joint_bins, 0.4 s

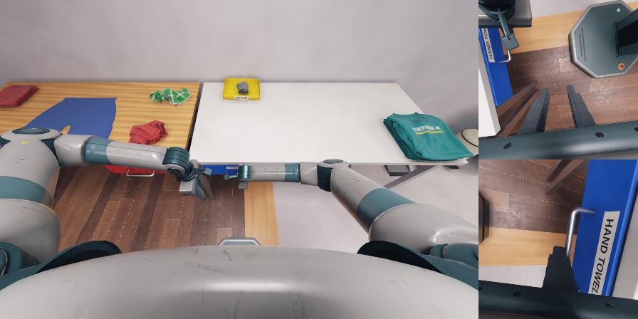R joints 46 16 -98 83 28 -62 -2, 540 -7 693, 32 8 -94, 95 -2 32, 0. L joints 67 45 -105 130 56 -72 1, 389 169 894, 1 -10 -99, -100 -1 0, 36. Torso joints 860. Base. Head 0 57. Camera 123 1 1572, 54 0 -84, 0 -100 0

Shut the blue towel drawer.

129 127 129 125 130 130 126 0 128 128 128 128 128 128 128 71 128 128 128 128 128 128
